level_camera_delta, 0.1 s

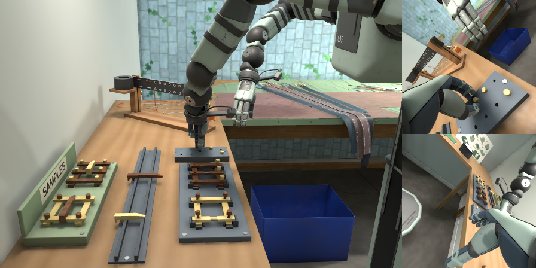R 144 331 1063, 1 100 0, -38 1 -92, 81, tips 13 -10 103, 18 89 104, 3 90 105, -11 90 102. L 0 371 939, 0 100 0, 6 0 -100, 16, tips 12 -25 104, 20 -54 105, 5 -53 105, -8 -34 55. Base. Camera 399, 0 34 94, 100 -1 0

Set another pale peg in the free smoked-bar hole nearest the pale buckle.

R500500500 L500501500500502500494t500496500i500504500m500503500r500500500 B500500500
